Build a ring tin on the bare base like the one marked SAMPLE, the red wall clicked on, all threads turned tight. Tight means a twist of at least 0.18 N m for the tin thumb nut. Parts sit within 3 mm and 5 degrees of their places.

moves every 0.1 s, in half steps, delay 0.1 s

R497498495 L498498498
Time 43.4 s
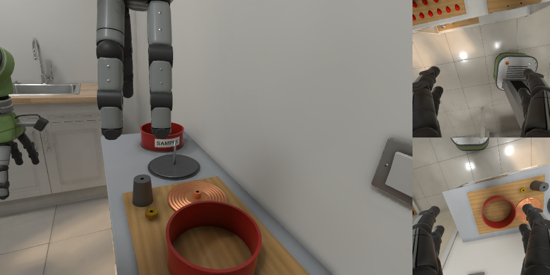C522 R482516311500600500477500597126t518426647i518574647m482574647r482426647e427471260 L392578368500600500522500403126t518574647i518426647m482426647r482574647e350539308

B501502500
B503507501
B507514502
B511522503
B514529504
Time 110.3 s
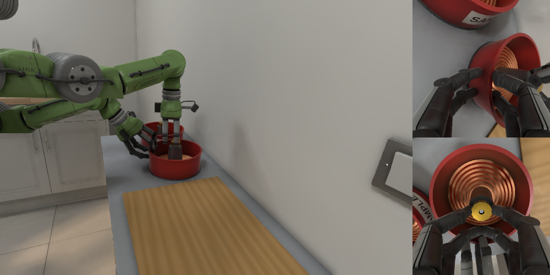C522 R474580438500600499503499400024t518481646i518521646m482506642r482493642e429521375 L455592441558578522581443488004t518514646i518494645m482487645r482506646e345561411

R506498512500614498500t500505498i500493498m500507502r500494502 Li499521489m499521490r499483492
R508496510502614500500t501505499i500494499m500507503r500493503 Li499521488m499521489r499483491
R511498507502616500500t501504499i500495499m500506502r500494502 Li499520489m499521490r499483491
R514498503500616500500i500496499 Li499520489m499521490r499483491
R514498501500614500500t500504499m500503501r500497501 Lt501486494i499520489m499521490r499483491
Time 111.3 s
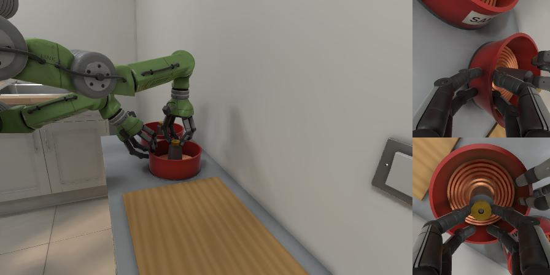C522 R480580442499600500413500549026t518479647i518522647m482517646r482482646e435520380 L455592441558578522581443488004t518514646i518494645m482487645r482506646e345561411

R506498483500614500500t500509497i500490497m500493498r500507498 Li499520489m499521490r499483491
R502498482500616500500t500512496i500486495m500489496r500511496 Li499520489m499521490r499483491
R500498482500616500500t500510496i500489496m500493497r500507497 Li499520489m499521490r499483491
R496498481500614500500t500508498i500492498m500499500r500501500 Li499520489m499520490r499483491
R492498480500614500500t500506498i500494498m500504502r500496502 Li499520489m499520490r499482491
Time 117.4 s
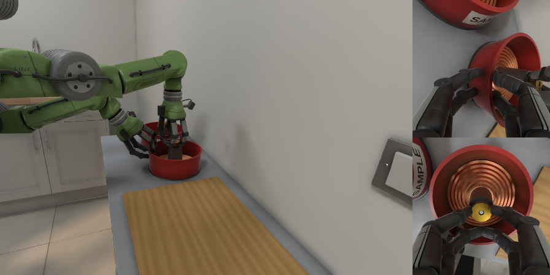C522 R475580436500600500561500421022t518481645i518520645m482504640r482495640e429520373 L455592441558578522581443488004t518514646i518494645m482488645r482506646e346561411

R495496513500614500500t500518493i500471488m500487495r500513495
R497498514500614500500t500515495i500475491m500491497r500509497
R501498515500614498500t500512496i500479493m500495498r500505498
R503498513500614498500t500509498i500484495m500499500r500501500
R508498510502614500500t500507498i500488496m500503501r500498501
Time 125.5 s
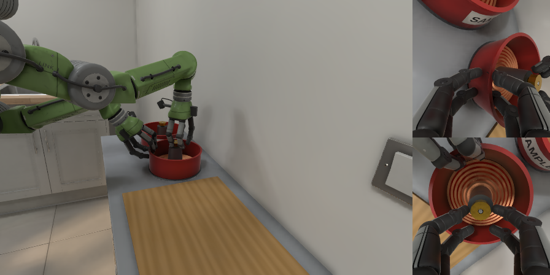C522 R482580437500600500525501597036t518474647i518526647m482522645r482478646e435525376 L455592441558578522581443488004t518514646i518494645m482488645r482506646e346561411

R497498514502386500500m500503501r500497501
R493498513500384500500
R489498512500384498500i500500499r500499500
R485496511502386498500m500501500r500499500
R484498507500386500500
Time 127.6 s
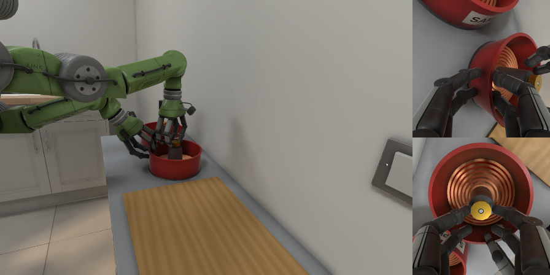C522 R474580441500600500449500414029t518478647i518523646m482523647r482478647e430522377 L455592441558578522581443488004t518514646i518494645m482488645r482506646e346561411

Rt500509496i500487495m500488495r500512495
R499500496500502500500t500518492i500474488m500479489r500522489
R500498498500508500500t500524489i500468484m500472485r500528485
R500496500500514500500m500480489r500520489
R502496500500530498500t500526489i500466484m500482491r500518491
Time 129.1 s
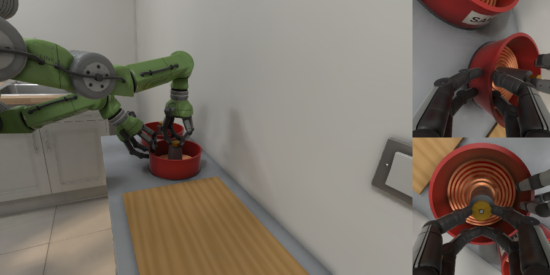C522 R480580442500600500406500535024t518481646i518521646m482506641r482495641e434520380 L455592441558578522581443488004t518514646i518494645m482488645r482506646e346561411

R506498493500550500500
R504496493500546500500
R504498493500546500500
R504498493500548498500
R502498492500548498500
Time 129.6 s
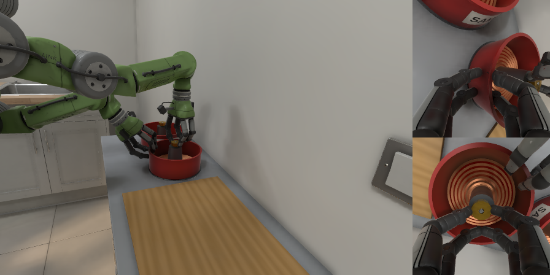C522 R482580441500600499431500572023t518481646i518520646m482506641r482495641e435520380 L455592441558578522581443488004t518514646i518494645m482488645r482506646e346561411

R500498490502546500500 Lm500518492r500480489
R500498492502544500500
R500498492500540500500
R500498492500538500500
R500498492500536500500
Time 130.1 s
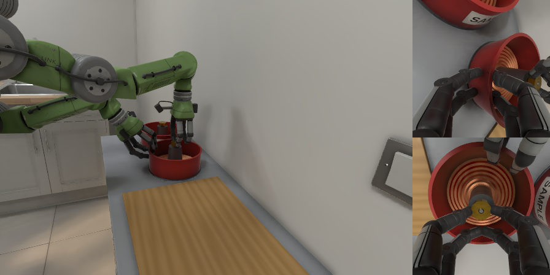C522 R482580440500600500464500593023t517481646i518520646m482506641r482495641e435522378 L455592441558578522581443488004t518514646i518494645m482487645r482506646e346561411

R499498494500534500500
R497498493500532500500i499466483
R497498493500530500500i499466483
R497498493500526500500i499466483
R497498495500522500500i498466483
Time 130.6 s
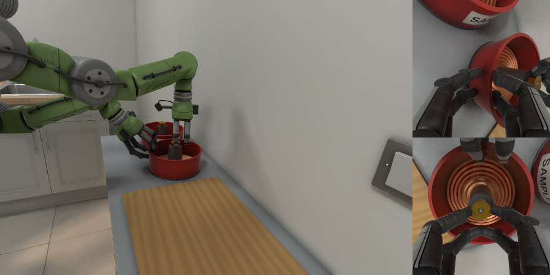C522 R483580438500600500492500600023t517481646i518520646m482506641r482495641e435523378 L455592441558578522581443488004t518514646i518494645m482487645r482506646e346561411

R497498495500518500500i498466483
R499498496500514500500i498467483
R498498498i498466483
Ri498466483
Ri498467483
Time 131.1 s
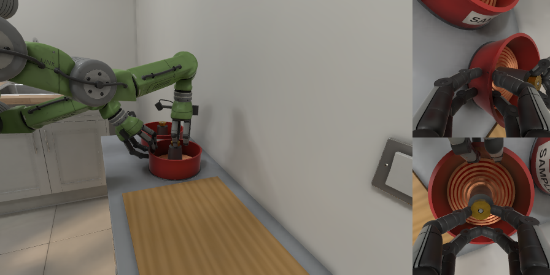C522 R483580438500600499503501600024t517480646i518520646m482506641r482495641e435523377 L455592441558578522581443488004t518514646i518494645m482487645r482506646e346561411

Rt502525488i498467483
Rt502519492i498474489m500487493r500514493 Lt500489496i500515493m500514494r500485492
R498496498t501507498i499491497m500495498r500505498 L498496498t500496499i500505498m500505499r500495498
Rt500499500i500501500m500501500r500499500 Lt500501500i500499500m500499500r500501500
Rt500499500i500501500m500501500r500499500 Lt500501500i500499500m500499500
Rt500499500i500501500m500501500r500498500 Lt500502500i500498500m500498500r500502500
Rt500499500i500502500m500502500r500498500 L498498498500500498500t500502500i500497500m500498500r500503500
Rt500495499i500505500m500508501r500492501 Lt500506500i500492500m500494500r500508500
Rt501488499i500512500m500519503r500481503 Lt500512500i500483501m500486501r500517500
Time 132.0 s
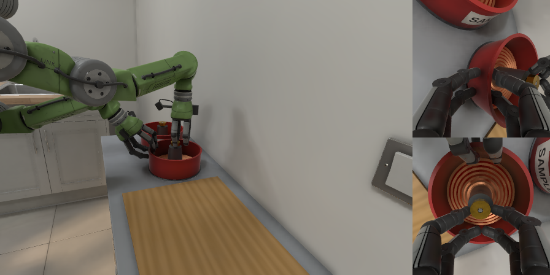C522 R483580438500600499504501600030t517477647i518523646m482508642r482492642e435523377 L455591441560577522580442488010t518517646i518491646m482484645r482509646e345561411

R498496498t501483499i500516500m500525504r500474504 L497498497t500514500i500481501m500485501r500520500
R498488498t501489500i500512500m500522503r500477503 L493490496t500509500m500489501
R497476497i500506500m500515502r500485502 L489480493t500503500i500491500m500496500
R497460495t501500501 L485474493m500499500
R498448491 L479466491
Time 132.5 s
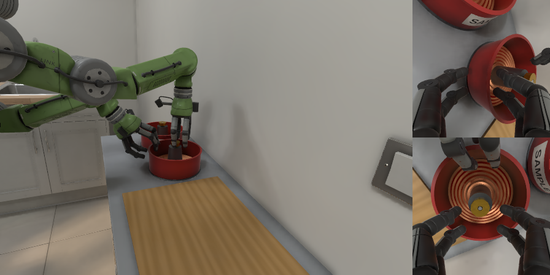C522 R483577438500600499504501600060t518462646i518537646m482535646r482465646e435523378 L454589441560577522580442488043t518531647i518471647m482470646r482529646e344561410

R498446465r500498500 L470452487
R497452434 L463440483
R496470411 L455434480
R494486400e482520436 L453436479e488494499
R494496398 L465452484
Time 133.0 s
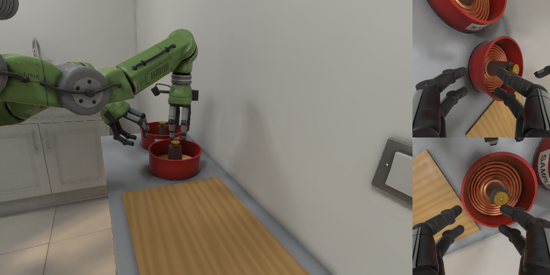C522 R482566424500600500504500600059t519462647i518537646m482537646r482462646e434526370 L445575437560577522580441488044t518530647i518470647m482470646r482530646e339558410

R497496407e476494435 L477470491e500502502
R498500430 L489486495
R498500454
R499500477
hold
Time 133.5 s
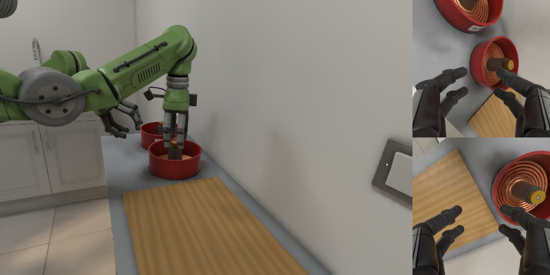C522 R482565406500600500504500600059t519462647i518538646m482537646r482462646e429527356 L441569436560577522580441488044t518530647i518470647m482470646r482530646e337558410

hold
hold
hold
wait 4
L497498497
hold
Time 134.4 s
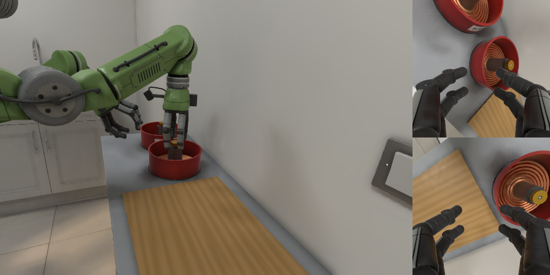C522 R482565405500600499504501600059t519462647i518538646m482537646r482462646e429527356 L441569436560577522580442488044t518530647i518470647m482470646r482530646e337558410

hold
hold
hold
hold
hold
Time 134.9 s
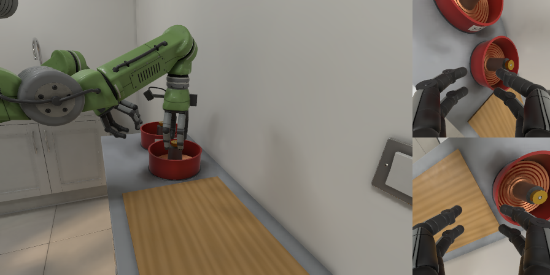C522 R482565405500600499504501600059t519462647i518538646m482537646r482462646e429527356 L440569436560577522580442488044t518530647i518470647m482470646r482530646e337558410

hold
hold
hold
hold
hold
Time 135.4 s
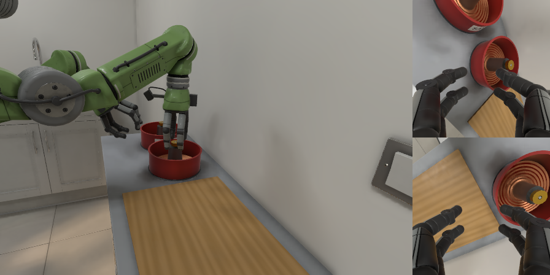C522 R482565406500600499504501600059t519462647i518538646m482537646r482462646e429527356 L440569436560577522580442488044t518530647i518470647m482470646r482530646e337558410

done
